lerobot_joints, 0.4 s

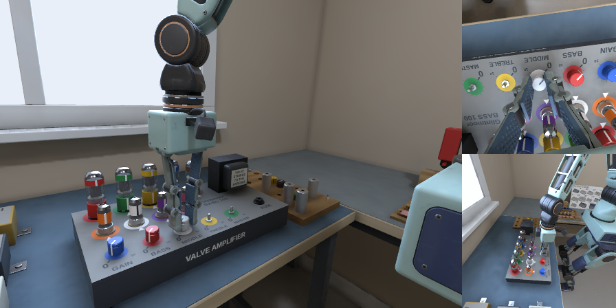R joints -18 35 13 118 -14 29 32, 401 209 86, 0 1 -100, -16 99 1, 21. Torso joints 388. Base. Camera 51 382 297, 76 -60 -24, -61 -79 5
{"j1.pos": -18.5, "j2.pos": 35.1, "j3.pos": 12.6, "j4.pos": 117.7, "j5.pos": -14.4, "j6.pos": 28.5, "j7.pos": 32.3, "grip.pos": 15, "t1.pos": 387.7, "forward.pos": 0.0, "left.pos": 0.0, "turn_left.pos": 0.0}

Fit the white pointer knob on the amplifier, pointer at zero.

{"j1.pos": -19.1, "j2.pos": 37.2, "j3.pos": 11.8, "j4.pos": 117.1, "j5.pos": -14.9, "j6.pos": 27.2, "j7.pos": 32.7, "grip.pos": 7, "t1.pos": 386.9, "forward.pos": 0.1, "left.pos": -0.1, "turn_left.pos": 0.0}
